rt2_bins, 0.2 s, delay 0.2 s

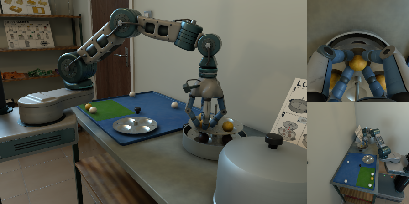R 517 -339 927, -1 -1 -100, 66 75 -1, 30, tips 0 -25 157, 24 0 157, 0 25 156, -25 0 157. Base. Camera -79 -905 1243, 54 79 -29, 83 -56 1

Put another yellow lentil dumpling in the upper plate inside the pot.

0 128 128 128 128 128 128 192 128 126 128 130 128 128 128 130 128 126 128 128 128 128 128
